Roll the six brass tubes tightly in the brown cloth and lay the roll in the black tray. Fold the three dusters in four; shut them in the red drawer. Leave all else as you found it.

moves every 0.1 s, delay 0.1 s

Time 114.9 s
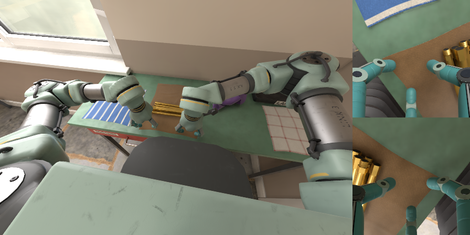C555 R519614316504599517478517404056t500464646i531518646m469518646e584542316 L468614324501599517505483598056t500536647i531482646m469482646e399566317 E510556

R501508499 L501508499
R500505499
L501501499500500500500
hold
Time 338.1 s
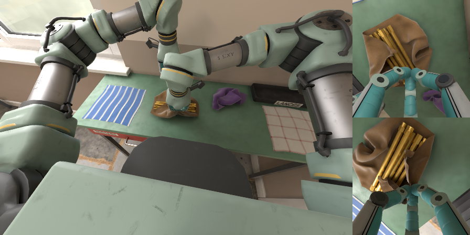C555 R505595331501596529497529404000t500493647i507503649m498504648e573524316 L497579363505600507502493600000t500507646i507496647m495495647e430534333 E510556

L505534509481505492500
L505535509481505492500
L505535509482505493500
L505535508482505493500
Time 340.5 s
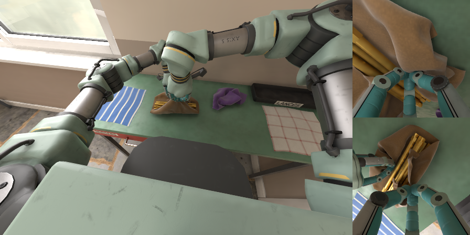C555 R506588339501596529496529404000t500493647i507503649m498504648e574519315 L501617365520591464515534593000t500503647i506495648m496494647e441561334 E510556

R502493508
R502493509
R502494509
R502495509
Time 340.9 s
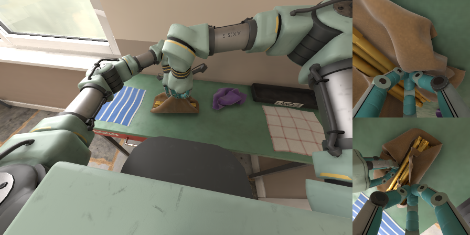C555 R507586342501596529497529404000t500493647i507503649m498504648e574518314 L501617365520591464515534593000t500503647i506495648m496494647e441561334 E510556

R502497510
R503498510
R503499510
R503500510
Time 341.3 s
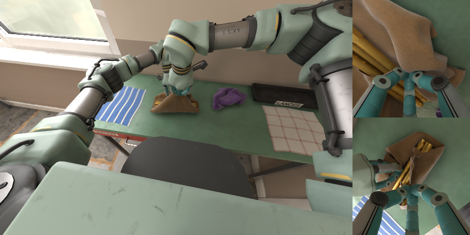C555 R507585345501596529496529404000t500493647i507503649m498504648e574518314 L501617365520591464515534593000t500503647i506495648m496494647e441561334 E510556

R502500510
R502500510
R501500508
R501500506
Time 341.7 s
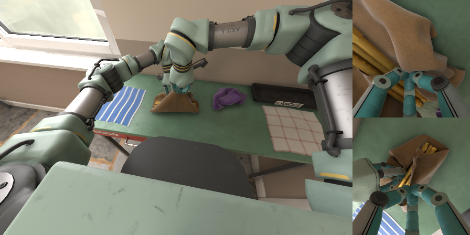C555 R508586349501596529497529404000t500493647i507503649m498504648e574519314 L501617365520591464515534593000t500503647i506495648m496494647e441561334 E510556

hold
R501499501
hold
hold
R501498500
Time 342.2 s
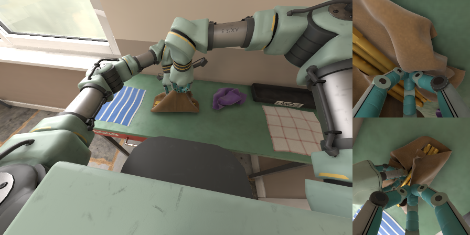C555 R508586350501596529497529404000t500493647i507503649m498504648e574519315 L501617364520591464515534593000t500503647i506495648m496494647e441561334 E510556

R501498501501500500500
R501498503
R502498505502500500500
R502498506502500500500
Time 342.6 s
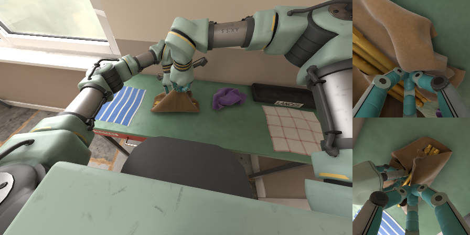C555 R508586351501596529497529404000t500493647i507503649m498504648e574519315 L501617365520591464515534593000t500503647i506495648m496494647e441561334 E510556

R502498506502500500500
R502498506502500500500
R502498506502500500500
R501498505503500500500
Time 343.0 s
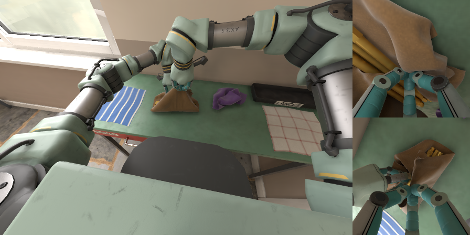C555 R508586353501595531497531405000t500493647i507503649m498504648e574519315 L501617365520591464515534593000t500503647i506495648m496494647e441561334 E510556

R501498505
R501498504
R501498503502500500500
R501498502
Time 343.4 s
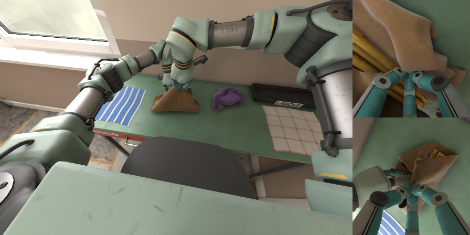C555 R509585355501594533497533406000t500493647i507503649m498504648e574520315 L501617365520591464515534593000t500503647i506496648m496494647e441561334 E510556

hold
hold
hold
hold
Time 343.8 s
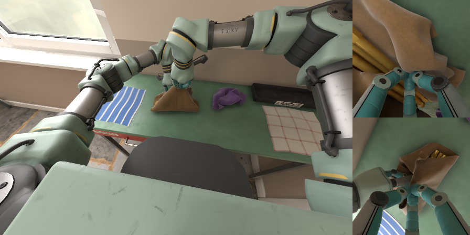C555 R509585356501594534497534406000t500493647i507503649m498504648e574520315 L501617365520591464515534593000t500503647i506496648m496494647e441561334 E510556

hold
hold
hold
R501498499
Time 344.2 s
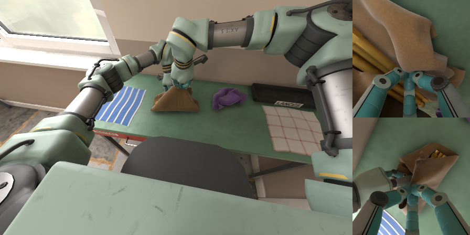C555 R509585356501594534497534406000t500493647i507503649m498504648e574520315 L501617365520591464515534593000t500503647i506496648m496494647e441561334 E510556

R501497500
R501496501
R501495502501501500500
R501495502
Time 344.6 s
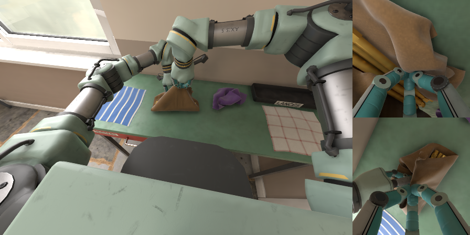C555 R509585356501594534497534406000t500493647i507503649m498504648e574519315 L501617365520591464515534593000t500503647i506496648m496494647e441561334 E510556

R501495500
R500497496
R499498490499500500500
R498500483497500500500
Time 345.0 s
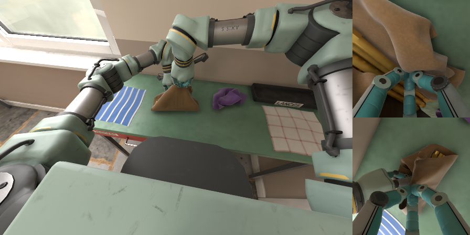C555 R509584357502594535496535406000t500493647i507503649m498504648e574519314 L501617365520591464515534593000t500503647i506496648m496494647e441561334 E510556

R497501477495500500500
R496503473494499501500
R496504472494500501500
R497505472494500501500
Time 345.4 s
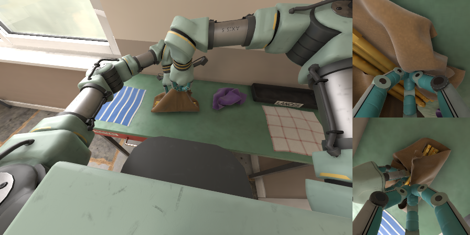C555 R508585350502595530496530405000t500493647i507503649m498504648e574518314 L501617365520591464515534593000t500503647i506496648m496494647e441561334 E510556

R497505472494500500500
R497506472494500500500
R497508472494500500500
R497509472493500501500
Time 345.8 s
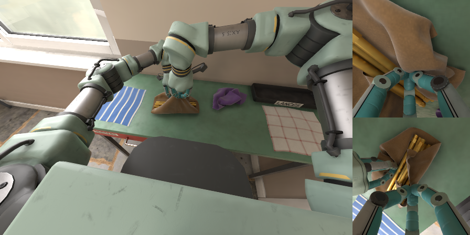C555 R507587341501597524496524403000t500493647i507503649m498504648e574519315 L501617365520591464515534593000t500503647i506496648m496494647e441561334 E510556

R498510473493500501500
R498512474493500501500
R499513475494500500500
R498515476494500500500
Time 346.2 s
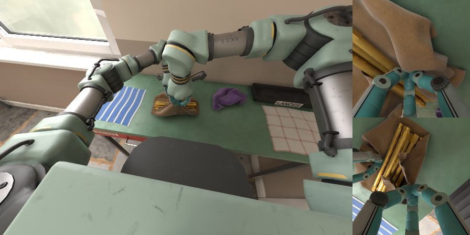C555 R506591333501599517496517402000t500493648i507503649m498504648e575522315 L501617365520591464515534593000t500503647i506496648m496494647e441561334 E510556

R499516477494500500500
R499518478494500500500
R499518479494500501500
R499516482495500501500
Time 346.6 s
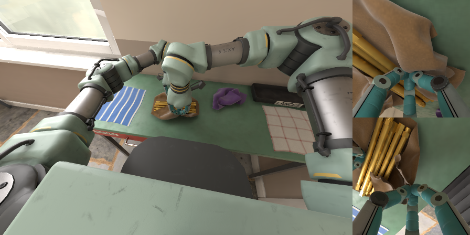C555 R506596326501599511496511401000t500493647i507503649m498504648e574526316 L501617365520591464515534593000t500503647i506496648m496494647e441561334 E510556

R499512485
R500507490498500500500
hold
hold
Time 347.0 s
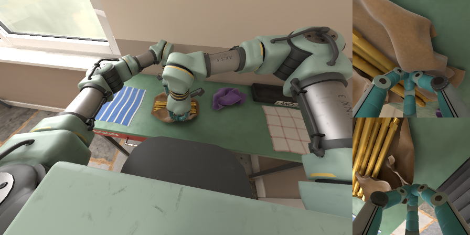C555 R505600322500600507496507400000t500493647i507503649m498504648e574530317 L501617365520591464515534593000t500503647i506496648m496494647e441561334 E510556

hold
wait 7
L500495499i462523462
L500491499t500480485i472517474m524518476
L500486501501500500500t500508497i498502493m499503494
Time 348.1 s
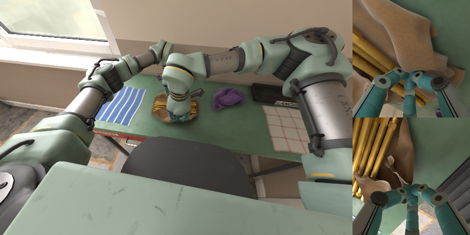C555 R505601321500600507496507400000t500493647i507503649m498504648e574530317 L501616365520591464515534593000t500503647i506496648m496494647e441561334 E510556

L500484502502500501500t500526500i522489498m476490499
L500483503504500501500t500528501i525486500m474487501
L500484504505499502500t500525502i523486502
L501487506507499503500t500513500m488493501
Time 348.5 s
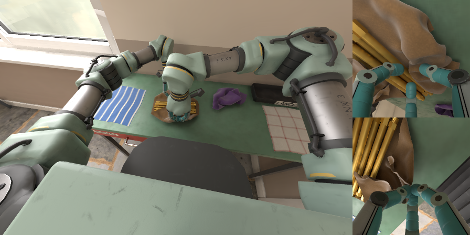C555 R505601321500600507496507400000t500493647i507503649m498504648e574530317 L501612366519592466515532594038t500528647i524487647m477486646e440558334 E510556

L501489507508499503500
L502491508510498504500
L502492508511498504500
L502493508511498505500
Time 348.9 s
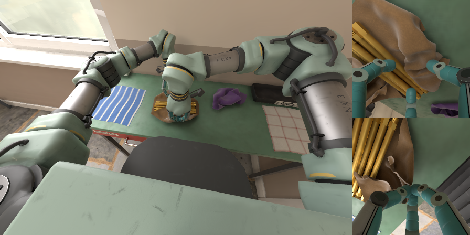C555 R505601321500600507496507400000t500493647i507503649m498504648e574530317 L501609368517595474512524596056t500536647i531482647m469482647e440556335 E510556

L502493508511498505500
L502493508511498505500
L502493508512498504500
L502493509512498504500
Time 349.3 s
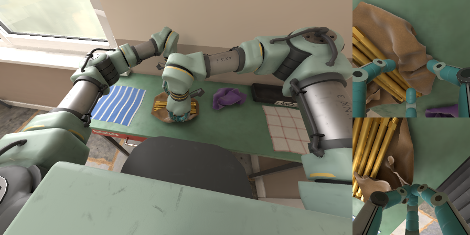C555 R505601321500600507496507400000t500493647i507503649m498504648e574530317 L501607372512598486509513599056t500536647i531482647m469482647e440554335 E510556

L502493509512498504500
L502493509511498505500
L503493509511498505500
L502493509512498505500
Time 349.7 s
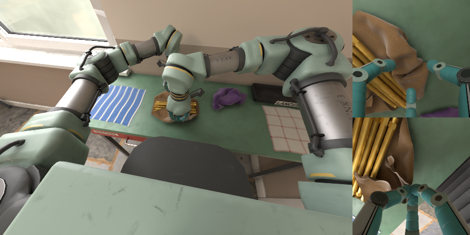C555 R505601321500600507496507400000t500493647i507503649m498504648e574530317 L501606375507600499507501600056t500536647i531482647m469482647e440552335 E510556

L503493508511498504500
L502494506510498504500
L502495505508498503500
hold
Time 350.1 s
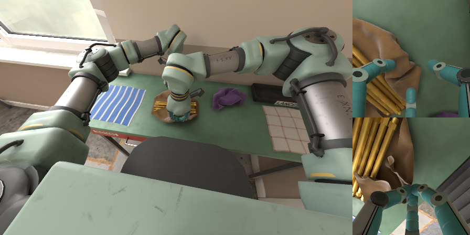C555 R505601321500600507496507400000t500493647i507503649m498504648e574530317 L502604378502599510505490599056t500536647i531482647m469482647e440550335 E510556

hold
hold
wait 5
L500501498
L500504498499500500500
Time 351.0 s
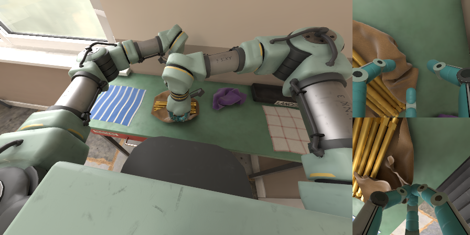C555 R505601321500600507496507400000t500493647i507503649m498504648e574530317 L502604379501599513504486599056t500536647i531482647m469482647e441549336 E510556

L499509497498500500500
L499512497497500501500
L499515496496500501500
L500516495496500501500
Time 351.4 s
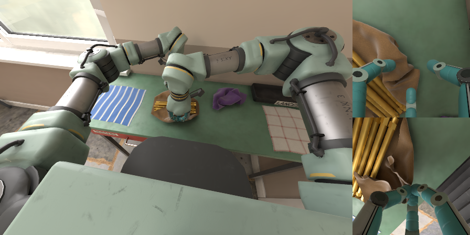C555 R505601321500600507496507400000t500493647i507503649m498504648e574530317 L502606379501599512504488599056t500536647i531482647m469482647e441551335 E510556

L499517495496500500500
L500516495497500500500
L499516496497500500500
L499515497
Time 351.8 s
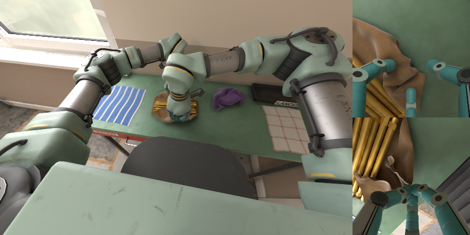C555 R505601321500600507496507400000t500493647i507503649m498504648e574530317 L501612378500600508504492600056t500536647i531482647m469482647e442554335 E510556

L500514498498500500500
L500510498
L500506498
hold
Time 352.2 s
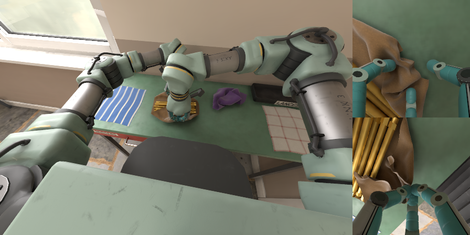C555 R505601321500600507496507400000t500493647i507503649m498504648e574530317 L501617377500600505504495600056t500536647i531482647m469482647e443556335 E510556

L500500499
hold
Lm499499500
L500500499
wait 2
Lm499500501
hold
Lt500499500i499500500
Lt500495500i495503500m504502501
Lm504502500
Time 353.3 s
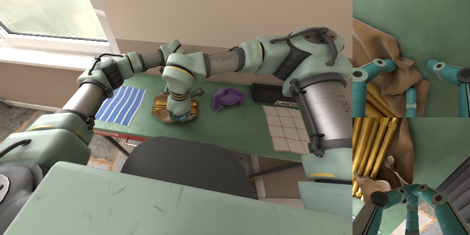C555 R505601322500600507496507400000t500493647i507503649m498504648e574530317 L501617377501600505504495600056t500536647i531482647m469482646e442557335 E510556

Lt500495500m504502500
Lt500495500i495503500m504502500
Lt500495500i495503500m504502500
Lt500495500
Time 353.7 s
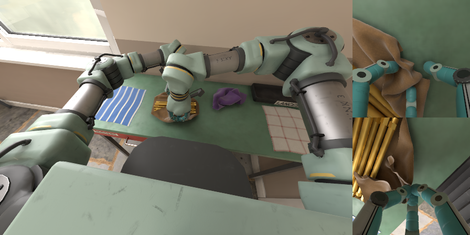C555 R505601322500600507496507400000t500493647i507503649m498504648e574530317 L501617377501600505504495600045t500530647i526485647m473485646e442557335 E510556

Lt500495500i495503500m504502500
Lt500495500i495503500
Lt500495500m503502501
Lt500495500i495503500m503502501
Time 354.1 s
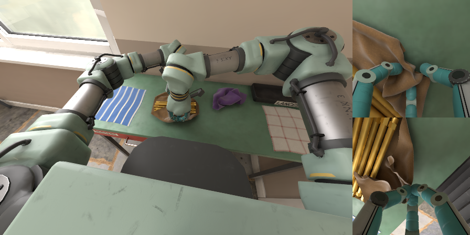C555 R505601322500600507496507400000t500493647i507503649m498504648e574530317 L501617377500600505504495600033t500524647i520488647m478487646e442557335 E510556

Lt500495500i495503500m503502501
Lt500495500i495503500m504502500
Lt500495500i495503500m504502500
Lt500495500i495503500m504502500
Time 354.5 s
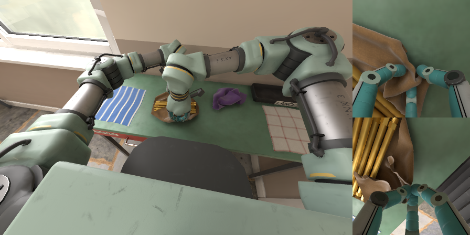C555 R505601322500600507496507400000t500493647i507503649m498504648e574530317 L501617377500600505504495600022t500518647i515491647m481489646e442557335 E510556

Lt500495500i495503500m504502501
Lt500495500i495503500
Lt500495500i495503499m504502500
Lt500495500i494503499m505502500
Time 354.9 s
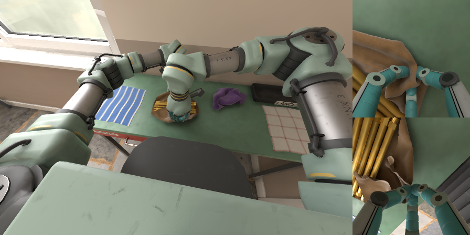C555 R505600322500600507496507400000t500493647i507503649m498504648e574530317 L501617377500600505504495600011t500512647i510494647m486492647e442557335 E510556

Lt500495500i494503499m505503500
Lt500494499
Lt500493499m505503500
Lt500497498i498502498m505503499
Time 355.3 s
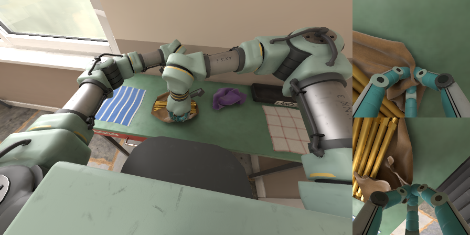C555 R505600322500600507496507400000t500493647i507503649m498504648e574530317 L501617377500600505504495600004t500509648i508495648m489494647e442557335 E510556

Lm506503499
Lt500495498i496503498m503502499
Lt500483492i481511488m517509489
Lt500473483i468518474m528516476
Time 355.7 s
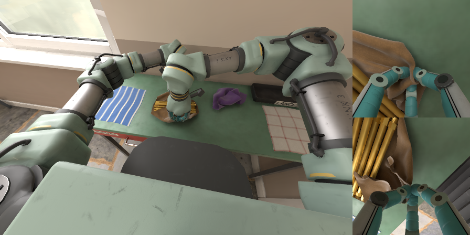C555 R505601322500600507496507400000t500493647i507503649m498504648e574530317 L501617377500600505504495600002t500508648i508495648m491495648e443557335 E510556

Lt500467475i462523462m535521465
Lt500468476m535521466
Li463523463
hold
hold
hold
L500500498
hold
hold
hold
hold
hold
hold
L500501498
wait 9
L501501498
hold
hold
hold
R500497502501500500500 L500500499499500500500
R500494504502500500500 L501499501498500500500
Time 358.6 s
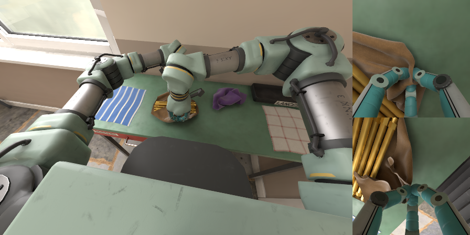C555 R505601322500600507496507400000t500493647i507503649m498504648e574530317 L501617377500600505504495600000t500506647i507494648m493495647e442557335 E510556

R501490508503500500500 L501497503497500500500
R501487511504500500500 L502495505496500500500
R501485513505500500500 L502493507495500500500
R501484514506500500500 L502492507495500500500
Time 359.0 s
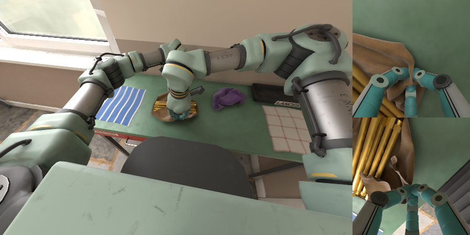C555 R505598324501600509496509401000t500493647i507503649m498504648e574529317 L501617378500600502504498600000t500506647i507494648m493495647e444556335 E510556

R501484514506500500500 L501491508495500500500
R502485514506500499500 L501491508496500500500
R502486515505500499500 L501491508496500501500
R502488516505500499500 L501492508496500501500
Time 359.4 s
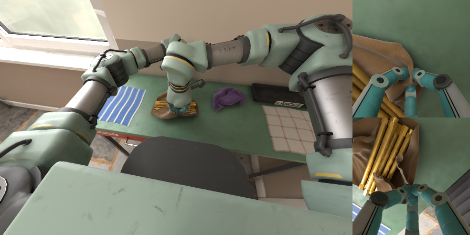C555 R505594329501599515496515401000t500493647i507503649m498504648e574525316 L502615380500600497504503600000t500506647i507494648m493495647e448554336 E510556

R501489518505500500500 L501492508496500501500
R501490518506500500500 L501492508496500500500
R501491516505500500500 L501493506497500500500
R502493512504500500500 L500495504498500500500
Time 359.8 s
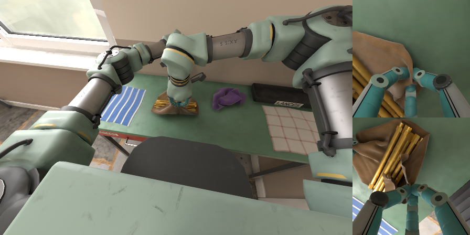C555 R506591334501598521496521402000t500493647i507503649m498504648e574522315 L502613383500600492504508600000t500506647i507494648m493495647e454551336 E510556

R501494508 L500496502
R501495505
R501494504501500500500
R501493504
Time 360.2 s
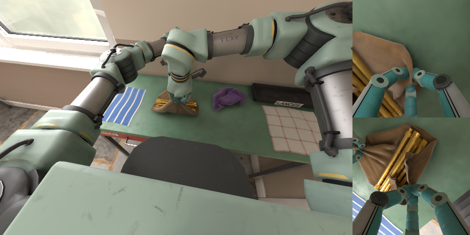C555 R506589338501597524496524403000t500493647i507503649m498504648e574521315 L502612385500599490504510599000t500506647i507494648m493495647e457550336 E510556

R501492505501500500500
R501491505
R501491505
R501491505501500500500
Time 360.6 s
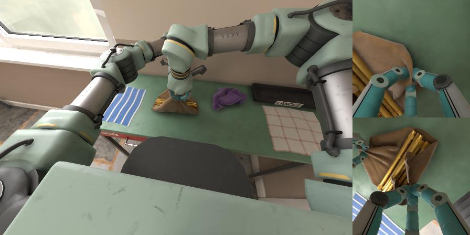C555 R506587340501597524496524403000t500493647i507503649m498504648e574519315 L502612385500599490504510599000t500506647i507494648m493495647e457550336 E510556

R501492505
R500492505 L500498498499500500500
R500492505
R500491505501500500500
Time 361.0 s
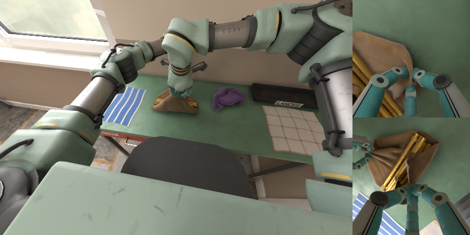C555 R506585342501597525496525403000t500493647i507503649m498504648e574518314 L502612385500599490504510599000t500506647i507494648m493495647e457550336 E510556

R501492505
R501493503
hold
hold
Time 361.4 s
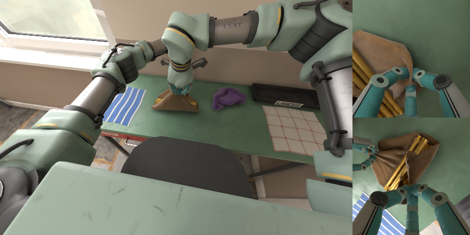C555 R506583344501597526496526403000t500493647i507503649m498504648e574517314 L502612385500599489504511599000t500506647i507494648m493495647e458550336 E510556

R500498500
hold
hold
hold
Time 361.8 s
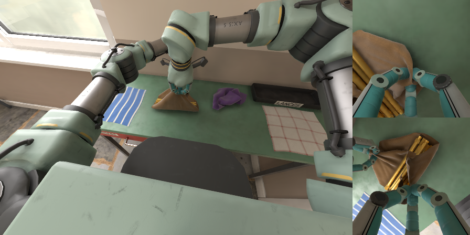C555 R506582344501597526496526403000t500493647i507503649m498504648e574517314 L502612385500599489504511599000t500506647i507494648m493495647e458550336 E510556

hold
hold
L499499498
hold
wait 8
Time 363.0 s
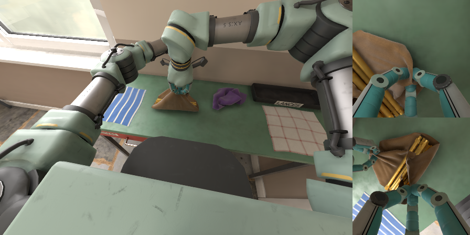C555 R506582344501597526496526403000t500493647i507503649m498504648e574517314 L502612385500599489504511599000t500506647i507494648m493495647e457550336 E510556

hold
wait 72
L500497497
R501497500 L500495496498500500500
R501496501 L500492494496500500500
